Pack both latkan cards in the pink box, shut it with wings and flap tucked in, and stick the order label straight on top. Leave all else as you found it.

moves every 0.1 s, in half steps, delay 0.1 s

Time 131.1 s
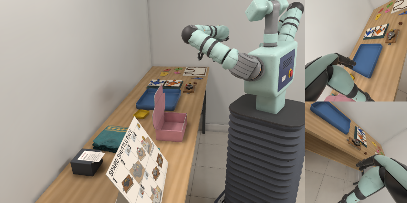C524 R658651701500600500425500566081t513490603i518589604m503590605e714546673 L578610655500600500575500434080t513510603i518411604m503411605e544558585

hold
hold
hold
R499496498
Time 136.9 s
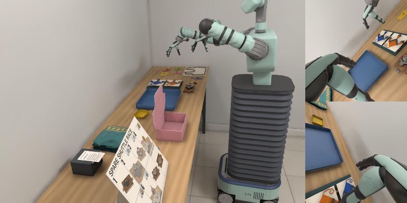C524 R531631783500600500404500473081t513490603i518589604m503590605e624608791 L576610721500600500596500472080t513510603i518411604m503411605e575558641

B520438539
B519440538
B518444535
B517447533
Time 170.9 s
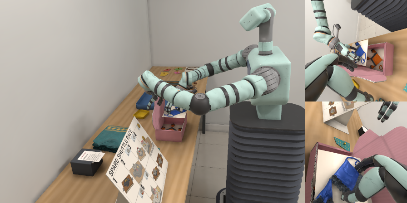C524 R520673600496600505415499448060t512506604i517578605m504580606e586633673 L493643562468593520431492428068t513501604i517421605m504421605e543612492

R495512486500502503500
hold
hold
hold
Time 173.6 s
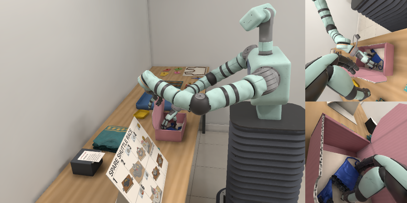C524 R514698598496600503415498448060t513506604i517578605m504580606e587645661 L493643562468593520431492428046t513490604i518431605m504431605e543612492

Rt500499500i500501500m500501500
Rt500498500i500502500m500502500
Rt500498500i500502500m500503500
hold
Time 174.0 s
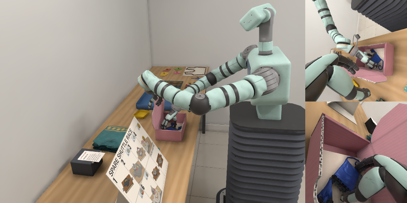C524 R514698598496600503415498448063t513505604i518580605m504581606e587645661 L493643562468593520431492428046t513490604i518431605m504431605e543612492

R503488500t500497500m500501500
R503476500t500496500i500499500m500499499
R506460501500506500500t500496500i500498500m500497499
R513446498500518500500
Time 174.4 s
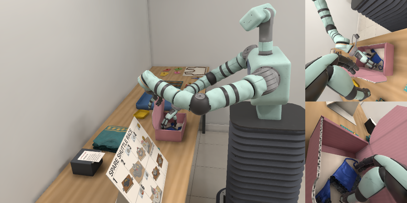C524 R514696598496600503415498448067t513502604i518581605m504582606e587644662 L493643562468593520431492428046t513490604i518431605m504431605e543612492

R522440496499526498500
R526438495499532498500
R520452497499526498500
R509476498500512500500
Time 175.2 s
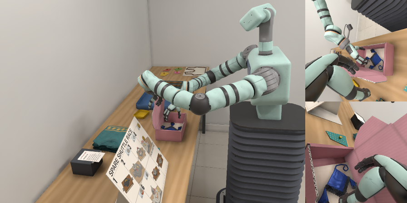C524 R518681597497600503405498469067t513499604i518579605m504580605e586643663 L493643562468593520431492428046t513490604i518431605m504431605e543612493

R502432503499516506500t500511500i500488500m500489500
R501404502497522510500t500512500i500488500m500488500
R501396502498522511500t500512500i500488500m500488500e475464497
R500396503498524511500t500511500i500488500m500488500e471458492
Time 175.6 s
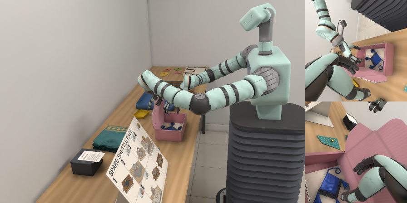C524 R518669597493600502402494479049t513508605i517569605m504570605e584640663 L493643562468593520431492428046t513490604i518431605m504431605e543612492

R498396501497524510500t500510500i500488500m500488500
R497396502499524508500t500510500i500488500m500488500
R495396504500524510500t500510500i500495500m500495500
R482402506498524511500t500504500i500495500m500495500
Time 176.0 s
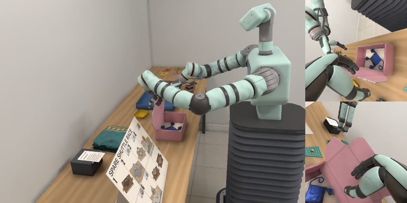C524 R517647598486599503401486497023t513520605i517555606m504556605e578630661 L493643562468593520431492428046t513490604i518431605m504431605e543612492

R463412511498524511500t500504500i500498500m500497500
R442436519498522511500t500502499i500498499m500499499
R422466526498522511500t501509498i500494498m500497499
R434486525499518508500t500502500i500499500m500499500
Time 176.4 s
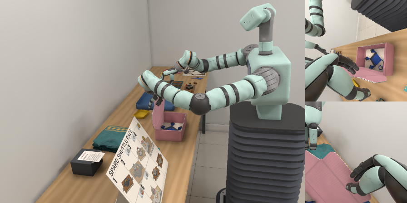C524 R508629600479598504403479515013t513526605i517551605m504551605e572620656 L493643562468593520431492428046t513490604i518431605m504431605e543612492

R471494515t500506498i500496499m500497499
R496496505500502503500t501510497i500494498m500496499
Rt499498501i500502501m500501501
Rt499495502m500502501
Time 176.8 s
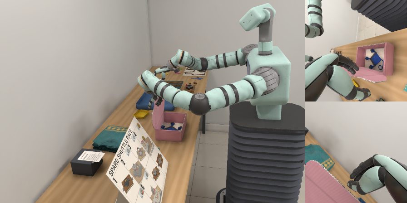C524 R499627604476597506406476523002t513533603i518546604m504549604e571618654 L493643562468593520431492428046t513490604i518431605m504431605e543612492

hold
R501502502501500502500
R503520500501500504500i500501500
R506538501502500509500
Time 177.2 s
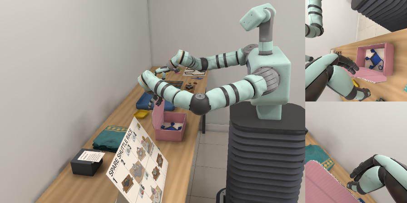C524 R499628604476597506406475523009t512529605i518550606m504551605e571618654 L493643562468593520431492428046t513490604i518431605m504431605e543612492

R505542504505500519500
R505538504507500530500
R506532501507500535500e517528519
R507528500508500537500e516524518
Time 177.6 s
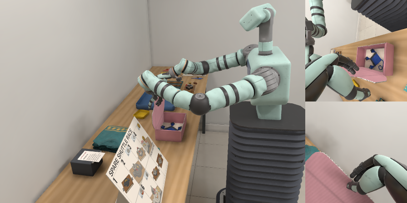C524 R499636604462592510410461522010t512528605i518550606m504551605e574625657 L493643562468593520431492428046t513490604i518431605m504431605e543612492

R507526500509500536500e515524514
R507522500508500534500e514524509
R512518499507500532500e513524508
R516518498507500532500e514524505
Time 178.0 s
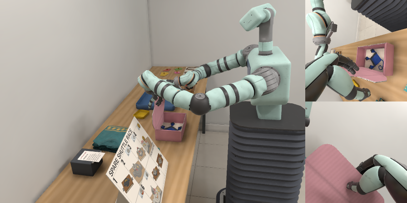C524 R499642604439578515424437518010t512528605i518551606m504551605e578631660 L493643562468593520431492428046t513490604i518431605m504431605e543612492

R516516498506500531500e511522502
R514516499506500528500e510518500
R512516499507500525500i500496499
R507516500507500525500t501501500
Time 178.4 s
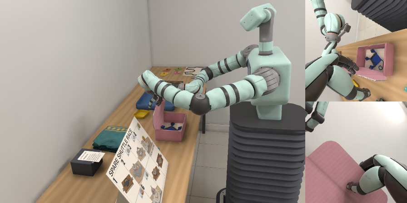C524 R502645603423561519441421515012t512527605i518554606m504551605e580636660 L493643562468593520431492428046t513490604i518431605m504431605e543612493

R506518501507500525500i500494498
R501520502506500521500i500493498
R497516502504500512500t501501499i500491498
hold
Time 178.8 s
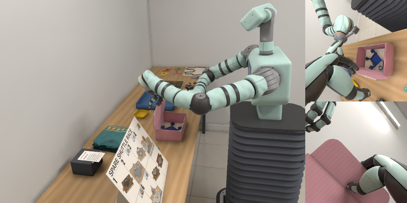C524 R504646603413545521456411511013t512527605i518554605m504551605e582639659 L493643562468593520431492428046t513490604i518431605m504431605e543612493

Ri499491498
R497508502t500503499i499497499m500499500
Rt500508498i499495498m500498499
Rt501513496i500493497m500496498
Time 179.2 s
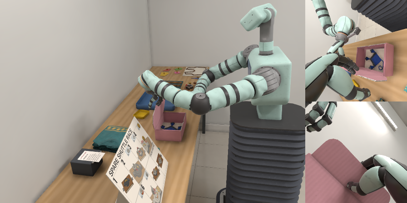C524 R503647602412543521458410510011t513529604i518553605m504551605e582640659 L493643562468593520431492428046t513490604i518431605m504431605e543612493

R498504504500502497500t501512496i500491497
R502492503496502485500t501501499i500498500m500504500
R507478502495502474500t500485502i500510502m500512501e493484508
R510462500493500468500t499476502i500517502m500517501e490478507
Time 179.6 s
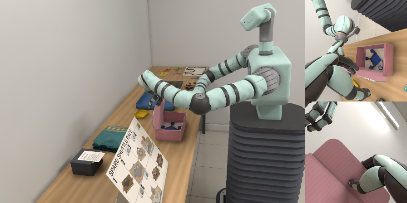C524 R504647602415548520453412512004t513534602i518551604m504549604e582640659 L493643562468593520431492428046t513490604i518431605m504431605e543612493

R516448498492500466500t499477501i500517501m500515501e491480502
R520442497492500466500t499485500i500510500m500511500e489484496
R523442497493496465500t500494500e489482496
R528444504500480467500i500500499e494468525
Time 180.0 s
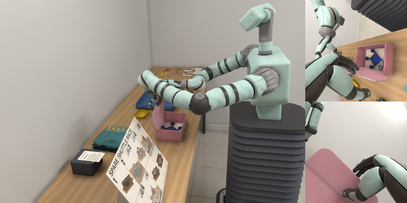C524 R506638602430569517433428517045t512511604i518569606m504567605e580636660 L493643562468593520431492428046t513490604i518431605m504431605e543612492

R531448514507464472500i500499500e505448559
R523468533514456482500e521438587
R515488549520452490500e541434600
R511496554524450495500e553434596
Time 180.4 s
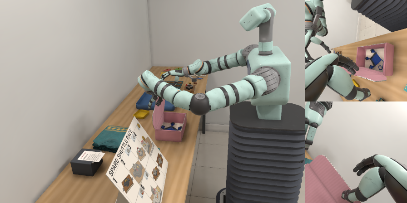C524 R512629604443582506418443495048t513509605i518569605m504569605e582626671 L493643562468593520431492428046t513490604i518431605m504431605e543612492

R510496553524450495500
R512498552525450493500
R510498553525450493500
R508498554524450495500
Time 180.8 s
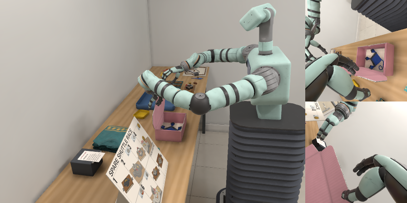C524 R515629615446584501425452455048t513509605i518569605m504569605e594612689 L493643562468593520431492428046t513490604i518431605m504431605e543612492

R508498554524448495500
R508498554525450493500
R504496555524452495500
R498500554524452495500
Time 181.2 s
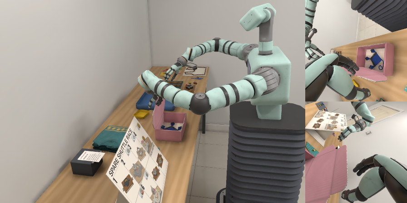C524 R517629627450586497447467422048t513509605i518569605m504569605e603594697 L493643562468593520431492428046t513490604i518431605m504431605e543612492

R495506549524452495500
R488516544524450495500
R483526541525448493500
R483532533525450493500
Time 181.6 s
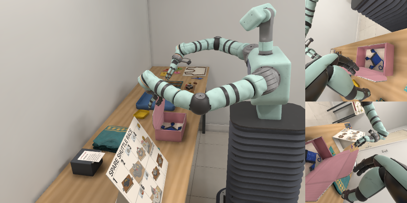C524 R516631637454589495480484403048t513509605i518569605m504569605e602596696 L493643562468593520431492428046t513490604i518431605m504431605e543612493

R487538525525452493500
R492542519526452495500
R497540512525456496500
R499524506515476496500
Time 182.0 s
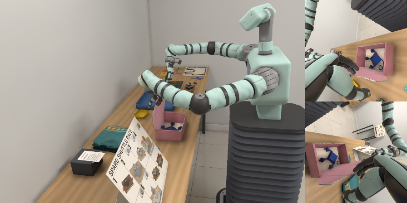C524 R512640643460592495518502402048t513509605i518569605m504569605e592601690 L493643562468593520431492428046t513490604i518431605m504431605e543612492

R501506502506494498500
hold
hold
hold
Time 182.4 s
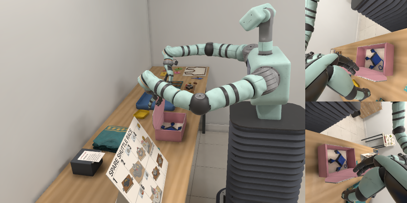C524 R512643644462592496529508405048t513509605i518569605m504569605e589601687 L493643562468593520431492428046t513490604i518431605m504431605e543612492

R502502499503500500500 L501502502
R494526495506492501500 L498526507498506504500
R487550492508486504500 L494550512495514506500
R484558489508486504500 L494558515493514508500
